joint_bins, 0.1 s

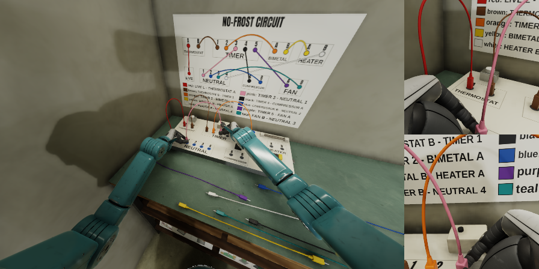R joints 53 7 -43 61 7 -41 88, 708 -45 52, 39 60 -70, 87 -49 6, 0, tips 17 38 124, 17 58 125, 6 45 63. L joints 29 12 -18 94 10 -52 66, 625 138 53, 40 -60 -69, -86 -50 -7, 0, tips 17 -38 124, 16 -58 126, 7 -44 63. Torso joints 322. Base. Camera 143 8 525, 75 7 -66, 10 -100 0

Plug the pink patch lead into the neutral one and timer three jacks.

128 127 128 126 127 129 128 0 128 128 128 128 128 128 128 128 128 128 128 128 126 128 130 128 0 128 128 128 128 128 128 128 128 128 128 128 128 128
